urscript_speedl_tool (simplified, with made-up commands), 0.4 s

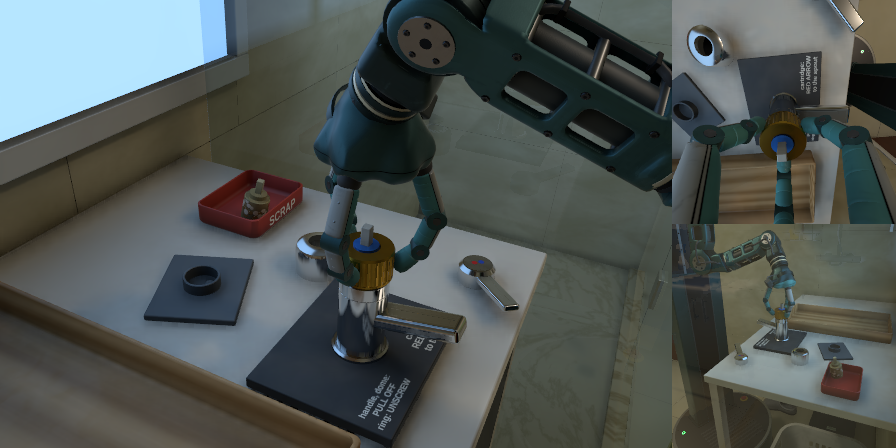R 39 310 465, 0 100 0, 47 0 -88, 46, tips 0 -33 152, 27 16 152, -26 15 152. Base. Camera 434, 2 51 86, 100 -4 0

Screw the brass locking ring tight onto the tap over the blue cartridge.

speedl(in_tool([0.001, 0.000, 0.001, 0.00, 0.00, 1.25]), a=5)
rq_move(205)
set_thumb([0.000, 0.046, -0.042])
set_index([-0.047, -0.027, -0.063])
set_middle([0.046, -0.028, -0.063])
set_base([0.000, 0.000, 0.000])
